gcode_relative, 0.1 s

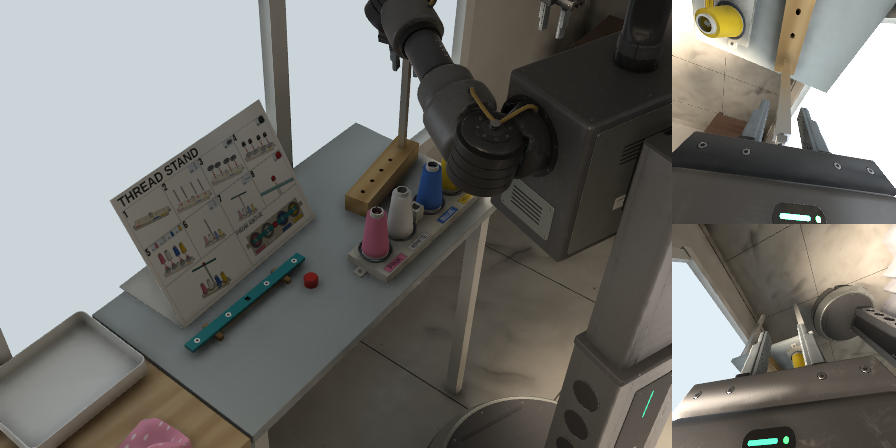R 549 -341 327, 0 0 -100, -99 -17 0, 38. L 658 -19 269, 9 -16 -98, 87 48 0, 41. Camera -676 965 1309, 63 -38 -68, -51 -86 0

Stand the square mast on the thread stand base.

T2 G91 G1 X0.0 Y0.0 Z0.0 A0.0 B0.0 C0.0 S8.5
